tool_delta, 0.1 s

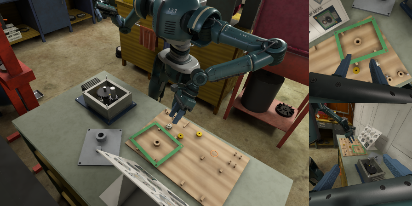R -222 454 1121, 41 25 -87, -77 -41 -48, 110. L 105 673 621, -43 85 -31, -19 25 95, 46. Base. Camera 800, 2 69 73, 100 -3 0

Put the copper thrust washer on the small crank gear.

R500500500 L453468499494487490500 B500500500
